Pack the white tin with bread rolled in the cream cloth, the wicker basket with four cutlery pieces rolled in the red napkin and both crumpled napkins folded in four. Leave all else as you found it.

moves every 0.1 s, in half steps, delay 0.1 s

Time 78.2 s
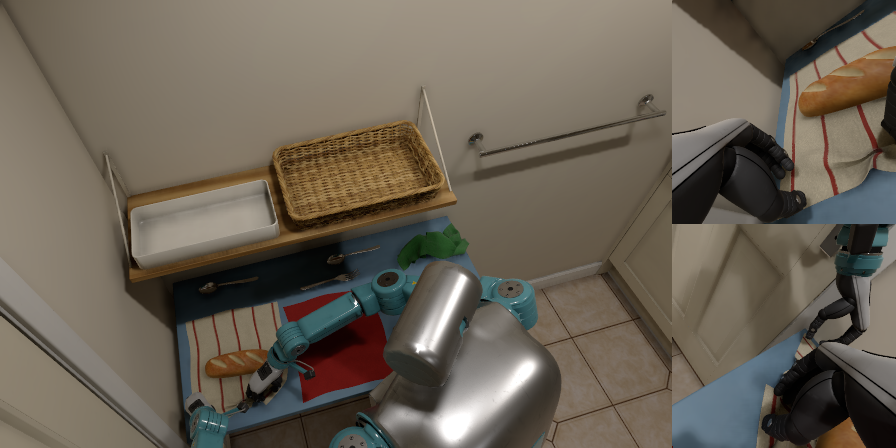C552 R441845371500600500413500451024t515527624i521566626m504566625e525787415 L403840355500600500570500429026t515474624i521432626m504432626e434763271

R500500500
Rt500501500i501500500m499501501
hold
hold
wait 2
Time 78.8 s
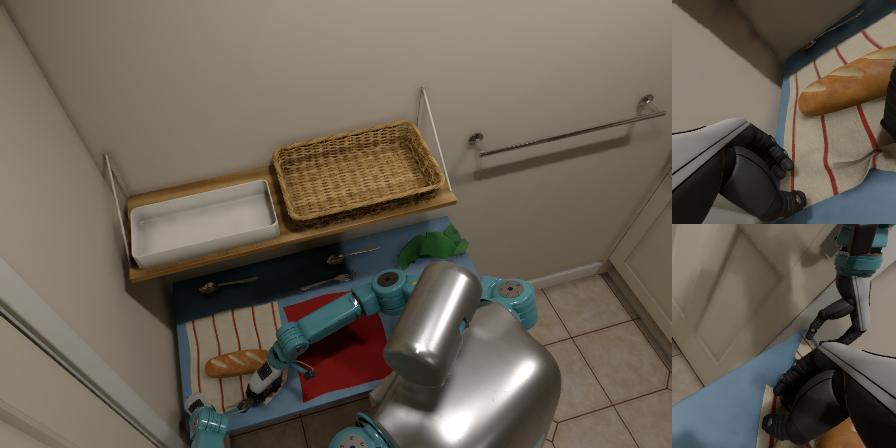C552 R441845371500600500413500451024t515527625i522566626m504566625e525787415 L403840355500600500570500429026t515474624i521432626m504432626e434763271

L500502500
L498506501
L498510501
Rm501501500 L498510501
L499510503
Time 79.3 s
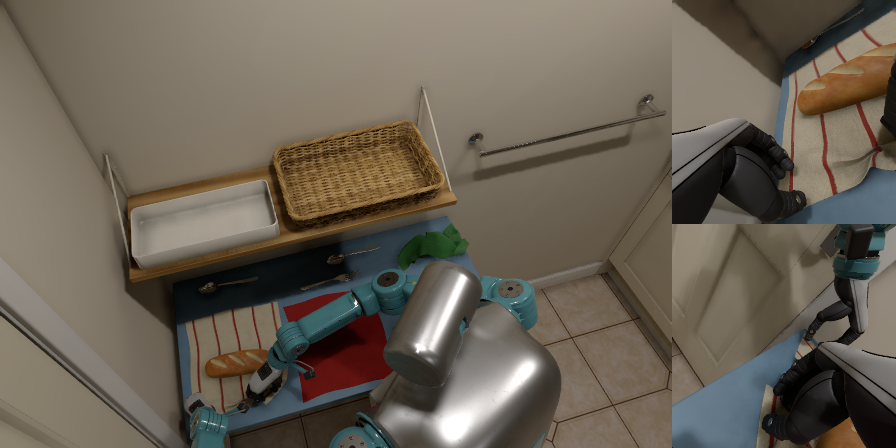C552 R441845371500600500413500451024t515527625i522566626m504566625e525787415 L402842355500600500570500429026t515474624i521432626m504432626e433763272

L499512503
L499512503
Rm500501501 L498510501
L498508501
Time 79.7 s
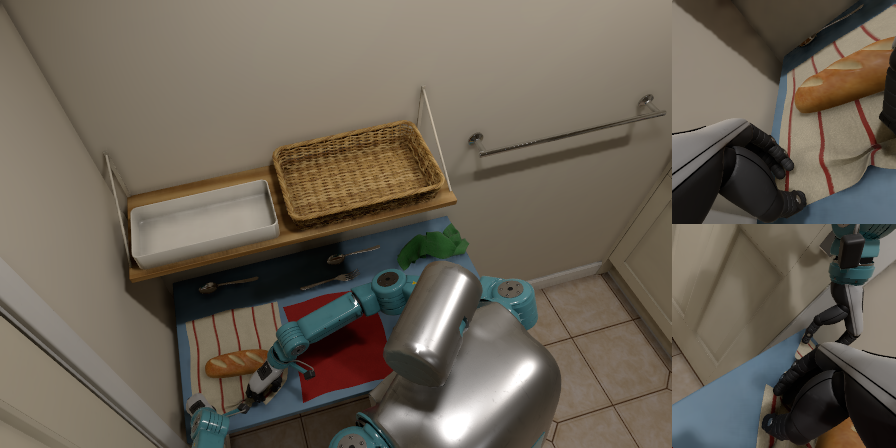C552 R441845371500600500413500451024t515527625i522566626m505566625e525787415 L402844355500600500570500429026t515474624i521432626m504432626e433764273

L500506500
L500504500
hold
hold
